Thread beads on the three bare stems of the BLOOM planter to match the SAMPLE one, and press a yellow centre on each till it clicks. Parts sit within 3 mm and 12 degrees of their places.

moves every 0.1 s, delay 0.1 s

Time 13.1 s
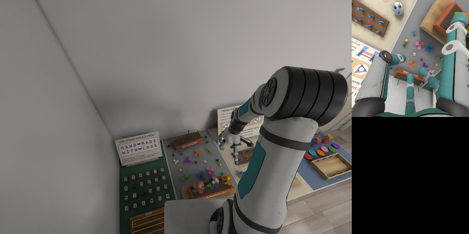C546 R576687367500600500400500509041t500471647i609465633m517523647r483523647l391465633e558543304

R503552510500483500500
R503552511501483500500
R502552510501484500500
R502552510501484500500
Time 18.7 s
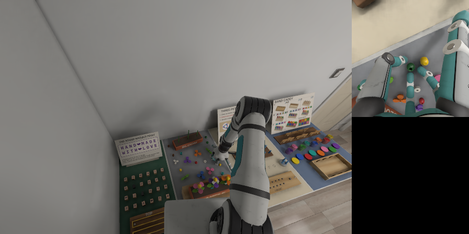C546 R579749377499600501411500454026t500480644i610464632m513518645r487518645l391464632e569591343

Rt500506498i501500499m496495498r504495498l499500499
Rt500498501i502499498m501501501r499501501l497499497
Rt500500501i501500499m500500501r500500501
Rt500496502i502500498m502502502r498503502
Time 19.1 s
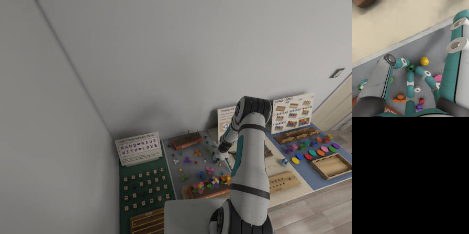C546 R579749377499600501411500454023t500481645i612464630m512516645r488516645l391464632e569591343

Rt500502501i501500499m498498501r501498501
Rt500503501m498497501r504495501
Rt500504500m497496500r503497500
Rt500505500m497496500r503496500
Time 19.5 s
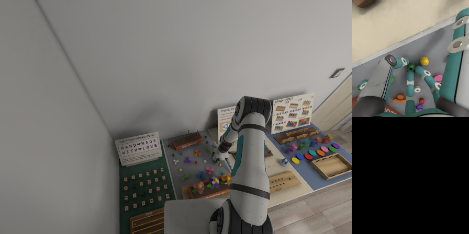C546 R579749377499600501411500454019t500483646i613464629m511515647r490515647l390464632e569591343

Rt500501499m499499499r501499499
Rt500503498i497501503m498497498r502497498l499500499
Rt500503498i494502505r502497498l502501502
Ri494502505m498497498l504501503
Rt500502499i494502505m498498499r501498499
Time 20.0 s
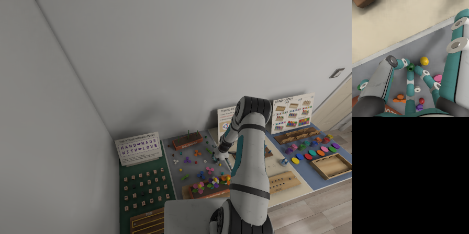C546 R579749377499600501411500454016t500484646i609465632m510513646r490513646l391465633e569591343

R500498500i494502505
R499489501500501500500l503501502
R496479505500504500500m499498499l504502503
R490473515500509500500
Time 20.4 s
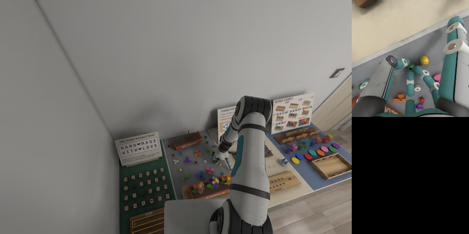C546 R578747377499600500411500455016t500484646i604467637m510513646r490513646l394465635e569589342

R483472525500514500500
R479473531500517500500
R478474533500517500500t500503499m498498499r502498499l501500501
R477475533499517500500i499500500l502500501
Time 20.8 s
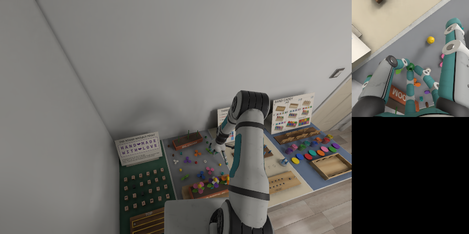C546 R571734389500600501403500476016t500484646i602467638m510513646r490513646l398467638e561581341

R477475533500517500500t500504498i499500501l503501502
R478476533500517500500i498500501m498497498l503501502
R478477533500517501500i497501502l502501502
R477478534500517501500i499500500
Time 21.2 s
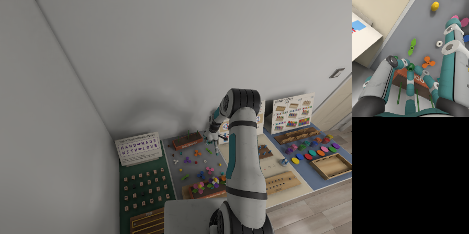C546 R561723404500600500400500502016t500485646i601467639m510513646r490513646l401468640e554581341

R477478534500516500500i499500500l502500501
R477479534500516500500i498501501l500500499
R478482533501516500500
R483491525501513501500r503497499l500500499
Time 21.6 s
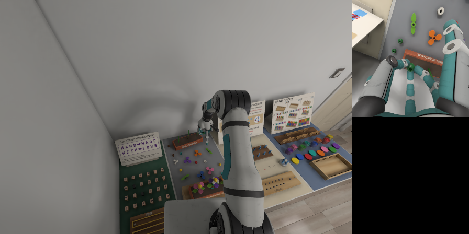C546 R550714420500600500404500528016t500485646i598468640m510513646r490513646l402468641e548585344

R489498517501510501500
R495501508
R499500502500501500500t500502499m498498499r502498498
Ri502499499l498499500
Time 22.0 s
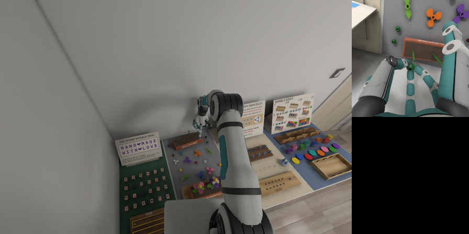C547 R546713426500600500408500539015t500485646i598468641m510513646r491513647l402468640e546588345

Ri503499498l497499499
Rr501498499
hold
hold
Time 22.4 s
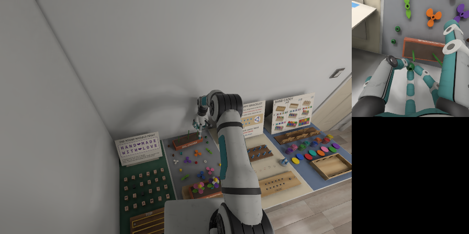C546 R546714426500600500408500539016t500484646i600468639m510513646r491513646l400467639e546589345

R497501495
R494503492
R496505494
R499506497
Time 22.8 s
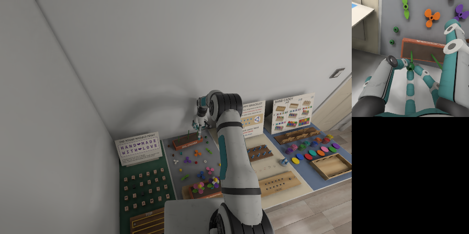C546 R544715425500600500408500539016t500484646i600467639m510513646r490513646l400467639e545588345

R500508499
R500509499
R501511499
R501513499
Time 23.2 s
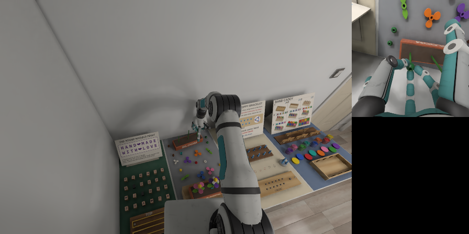C546 R544719424500600500408500539016t500484646i600467639m510513646r490513646l400467639e545591346

R501519499
R501524499
R501526499
R500523499
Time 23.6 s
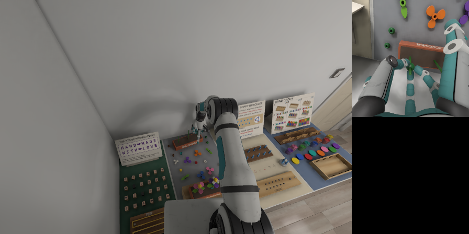C546 R544728424500600500408500539016t500484646i600467639m510513646r490513646l400467639e545599348

R500517499
R501511499
R501505499
hold
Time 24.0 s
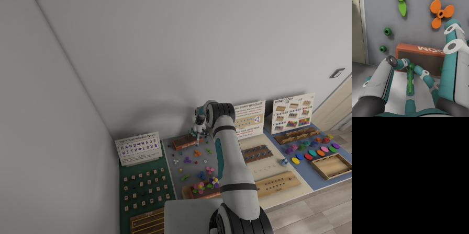C546 R544736424500600500408500539016t500484646i600467639m510513646r490513646l400467639e545603349

hold
R500500499t500502499i501500500m499499499r502499499l499500499
Rt500501500m500499500r501500500l499500500
R501499499t500499500i499500500m500501500r499500500l500500501
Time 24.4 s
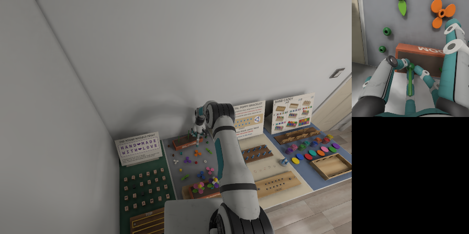C546 R544736424500600500408500539016t500484646i602467638m510513646r491513646l399467638e545604349

R501498499i499500500m500501500r499501500l501500501
Rt500499500m500501500
Rt500499500m501501500r499501500l501500500
Rt500497500m502503500r498503500l501500500
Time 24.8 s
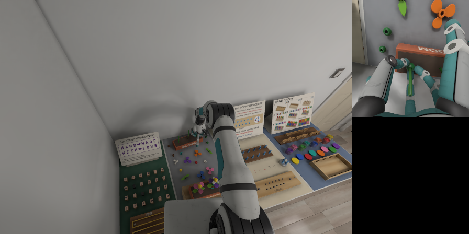C546 R544736424500600500408500539019t500483646i600467639m510514647r489514647l402468641e545603349

Rt500496500i505498496l492498494
Ri508497494l488496491
R501497499i508497494l489496492
R501486499500501500500i506498495l492497494
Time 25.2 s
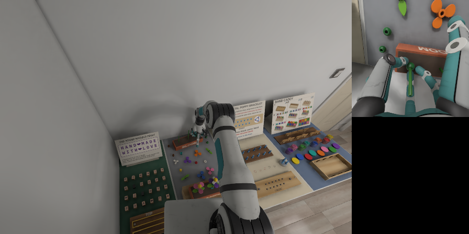C546 R544736424500600500408500539025t500479646i606465635m512517647r488517647l397467638e545603349

R501473499500502500500i505499496
R500458499500503500500i504499497l496499497
R500449498500505500500l496499497
R495446495500506500500l496499496
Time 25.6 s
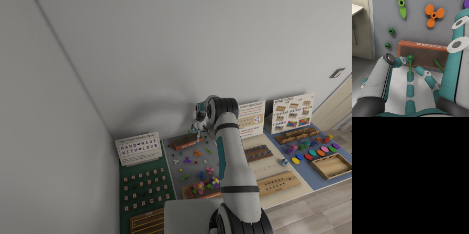C547 R544719424500600500410500544026t500479646i613463629m512517647r488517647l391465633e545590346

R488450490500505500500l496499496
R477461481499505500500
R467475472499506500500
R460490468500506500500
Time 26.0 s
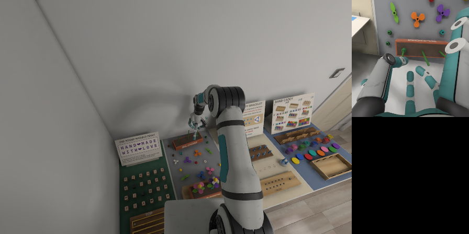C546 R534702417500600501414500551026t500479646i613463629m512517647r488517647l391465633e540574338

R458502467500505500500
R460513467499505501500
R462520468499505501500
R464525470500506500500
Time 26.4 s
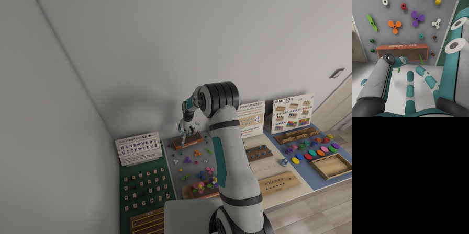C546 R516707403500600500419500558026t500479646i613463629m512517647r488517647l391465633e531570334

R465530472500506500500
R469535474500505501500
R473539477500505501500
R478544481500506501500
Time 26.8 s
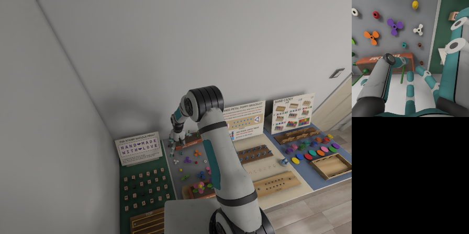C546 R501723392500600500424500565026t500479646i613463629m512517647r488517647l391465633e521577335

R484546486500505501500
R491540491500504500500
R497530496500503500500
R500515499
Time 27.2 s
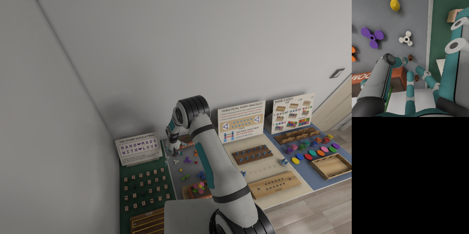C546 R496740387501600500429501570026t500479646i613463629m512517647r488517647l391465633e516590340

R501504499
R501499499
hold
hold
hold
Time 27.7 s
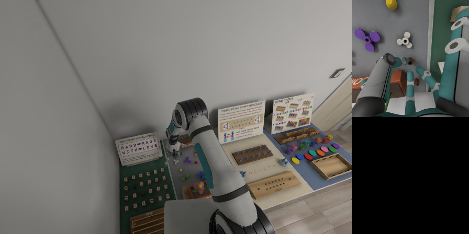C546 R496742388500600500429500570026t500479646i613463629m512517647r488517647l391465633e516591340

R502502499
R502505499
R501509499
R501512500
R501511499
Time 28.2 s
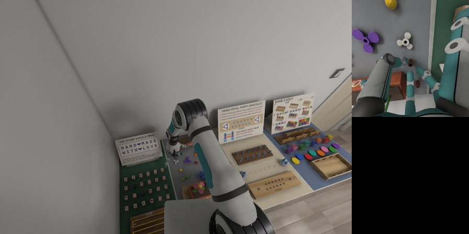C546 R497745388500600500429500570026t500479646i613463629m512517647r488517647l391465633e515594341

R501508499
R501503499501501501500
hold
R501499499500500500500
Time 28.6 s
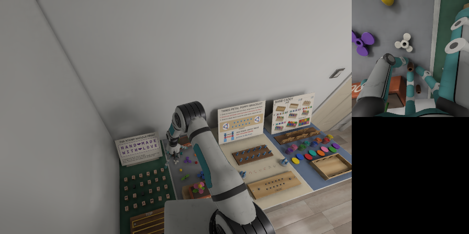C546 R497748387500600500429500571026t500479646i613463629m512517647r488517647l391465633e515596342

hold
hold
hold
Rt500503500m498497500r502497500
Rt500504500m497496500r503496500
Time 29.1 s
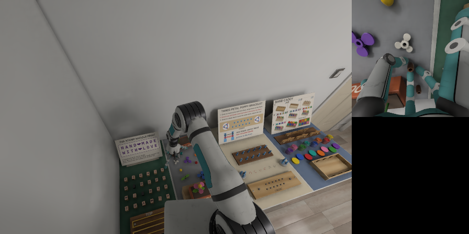C546 R497748387500600500429500570026t500479646i613463629m512517647r488517647l391465633e515596342

Rt500504500m497496500r503496500
Rt500504501m497495500r503496500
Rt500504501m497496500r503496500
Rt500505500
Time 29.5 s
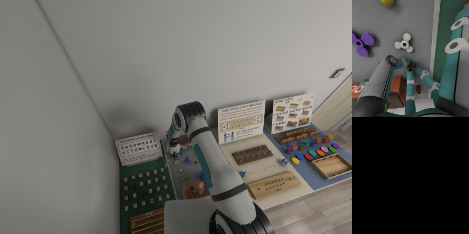C546 R497748387500600500429500570015t500484647i613463629m509512647r491512647l391465633e515596342

Rt500503498i499500501m498497498r502497498l497499497
Rt500503497i497501503m498496497l499500499
Rt500505497i495502504m496494497r503496498l501500501
Rt500506498i495502504m497495498r503497499l502500501
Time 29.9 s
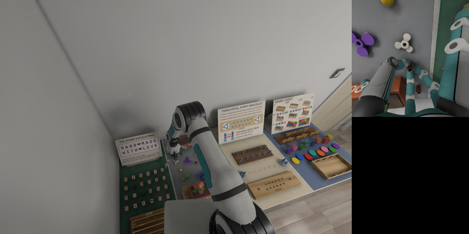C546 R497748387500600500429500570012t500485647i612464630m508511647r492510646l391465633e515596342

R501494499i496501503l501500501
R501484500500501500500i494502505l501501501
R502473502500505500500i494502505l504501503
R504463505500510500500l502501501
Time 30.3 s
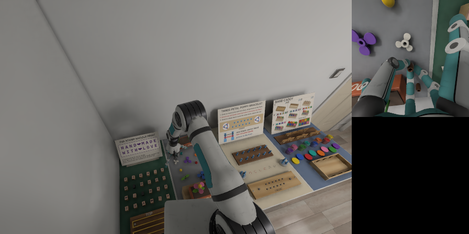C546 R497744388500600500430500572011t500486647i605466636m508511647r492510647l393465635e516591340

R507457511500514500500i498500501
R510457516500515500500i500500499l502501501
R512460520500515500500t500505497i501500499l504501502
R513463524500515500500i500501500r502497498l503501502
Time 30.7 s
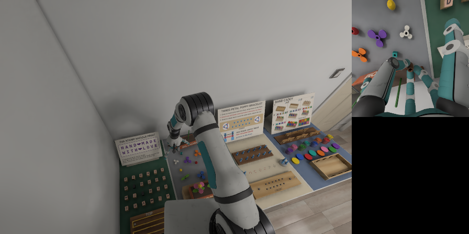C546 R500726394500600501447500585011t500486647i601467638m508511647r492510647l397467637e521579337

R515465527499515500500t500504498i500500501l501500501
R516469529499515500500t500505498i499500500
R515479526500513500500i498500501m496494497r503497498l501500501
R511492519500509500500t500506497i502499498l502501501
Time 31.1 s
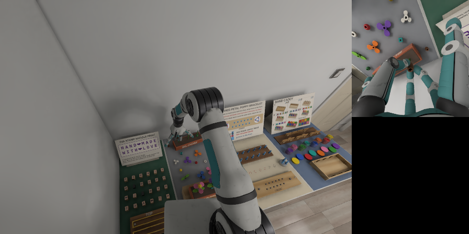C546 R506712406500600500467500595011t500486647i602467639m508511647r492510647l399467638e526577337

R507500510500506500500m497495497l503501502
R503501503t500505497l501501501
Ri506498495l499500500
R501499499r502498499l498499499
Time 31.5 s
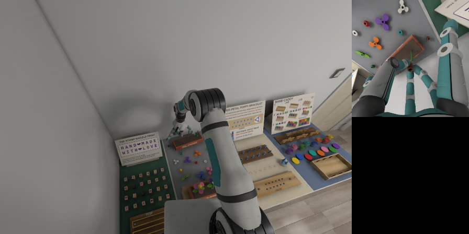C546 R508712410500600500475500597011t500486647i600467640m508511647r492510647l401468640e527579338

Rr502497498
Rt500506497m497494497r503497498
Ri504499497
hold
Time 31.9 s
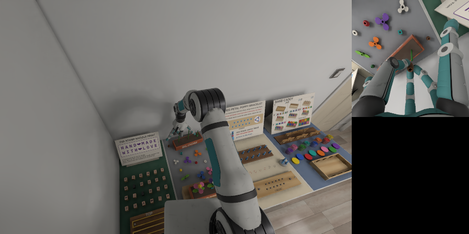C546 R508712410500600500474500597011t500486647i601467639m508511647r492510647l399467639e527579338

hold
R498500499l501500500
R496503499
R498505499l501501501
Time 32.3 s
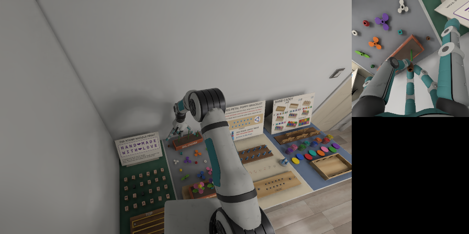C546 R507712410500600500475500597011t500486647i602467639m508511647r493510647l400467639e526580338

R500506499l502501501
R501508499
R501509499
R501510499
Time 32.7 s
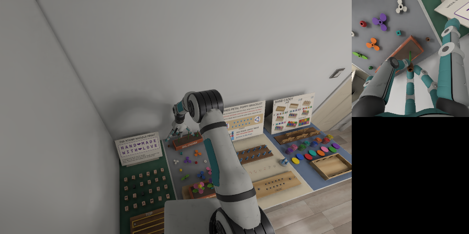C546 R507716410500600500474500597011t500486647i602467639m508511647r493510647l402468640e526582340

R501513499
R501519499
R501524499
R501529499501500500500
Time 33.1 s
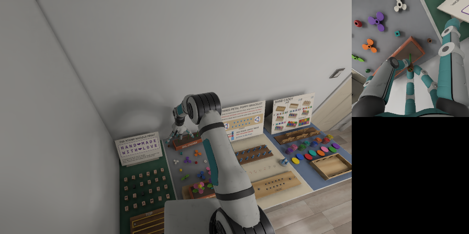C546 R507723410500600500474500597011t500486647i602467639m508511647r493510647l402468640e525588342

R501529499
R501521499
R501512500
R501505499
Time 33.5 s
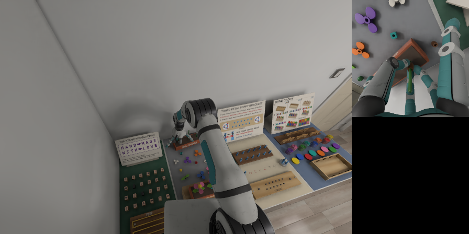C546 R507734410500600500475500597011t500486647i602467639m508511647r493510647l402468640e525595344

hold
hold
Rt500504498i502499499m497495497r502498499
Rt500501499i501500500m499498499r501499499
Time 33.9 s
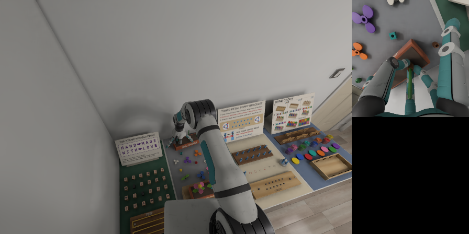C546 R507736410500600500474500597011t500486647i602467639m508511647r493510647l402468640e525596345

Rt500499500m500501500r500501500
Rm501501500
Rr499501500
Rt500499500m501501500r499501500
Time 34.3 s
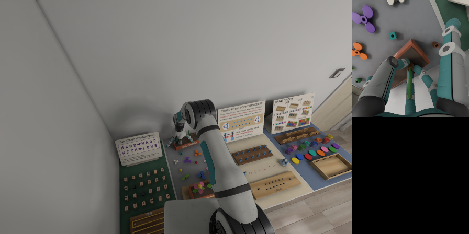C546 R507736410500600500474500597013t500484647i601467639m509512648r492511647l402468640e525596345

Rt500497500m502502500r498503500
Rt500493500i504498497m504505500r496506500l495498497
Rt500491499i506498496m505507499r494508499l491497494
Rt500494499i505498496r495506500l489497492
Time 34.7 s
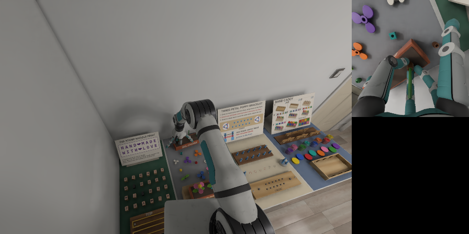C546 R507735410500600500474500597022t500479647i603467638m511515647r490515647l400467639e525596345

Ri506498495l491497493
R501497499i507498494l494498494
R501488499l496499496
R501478499500502499500i504499496
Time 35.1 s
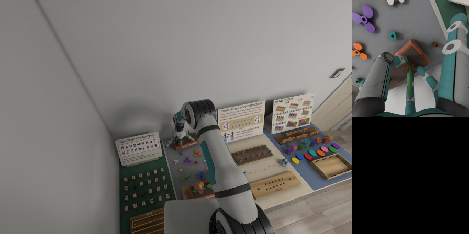C546 R507735410500600500474500597033t500475646i610464632m515519647r486519647l390464631e525594344

R500465499501507497500i502499498
R501456498503512495500
R504452497503513494500t500501500i502499498
R509457494502513494500
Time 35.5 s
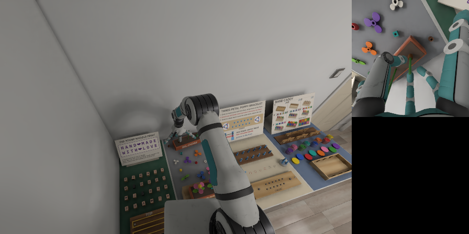C546 R507719410506600503487498599033t500475646i612464630m515520647r486519647l388464629e524581338

R523477488502514494500
R535499482502514493500
R539515480501514493500
R537522481501514493500
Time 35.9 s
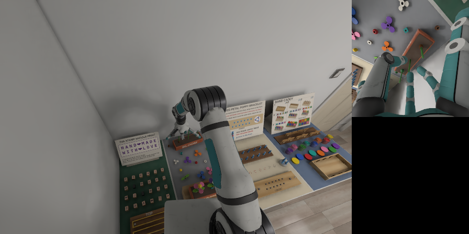C546 R519712404516599504508495600032t500476646i613463629m515520647r486519647l388464629e527575336

R535527481501514493500
R533530482501513493500
R531532483500513493500
R528532485500513493500
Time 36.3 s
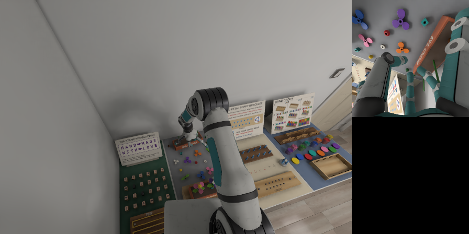C546 R534725396527596500528492596032t500476646i613463629m515520647r486519647l388464629e530581340

R520527490500510494500
R511521494500507496500
R505511497500504498500
R502503498
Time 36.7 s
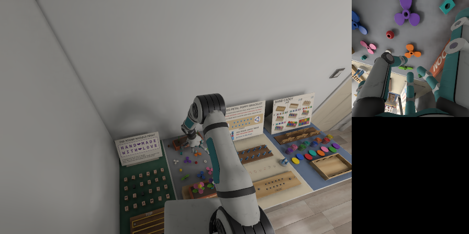C546 R541735393533594496540490591032t500476646i613463629m515520647r486519647l388464629e531589344

hold
hold
hold
R501505499
R501511499
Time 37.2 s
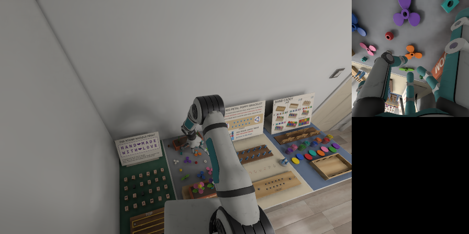C546 R541737393534594496541490591032t500476646i613463629m515520647r486519647l388464629e530590344

R501513499
R501511500
R501508499
R501505498
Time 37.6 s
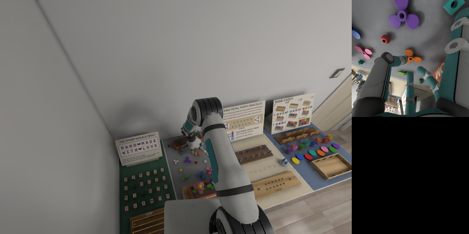C546 R541742393534594495540490591032t500476646i613463629m515520647r486519647l388464629e530594346

R500502495
R499500491
R499499490
R499499490
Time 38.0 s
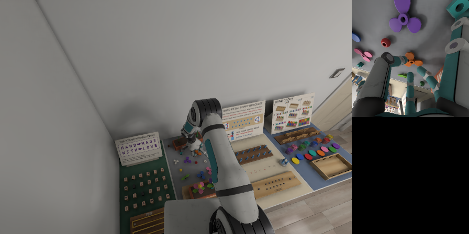C546 R541743390534594496541490591032t500476646i613463629m515520647r486519647l388464629e530594345

R500499490
R500499489
R499499489
R499499490
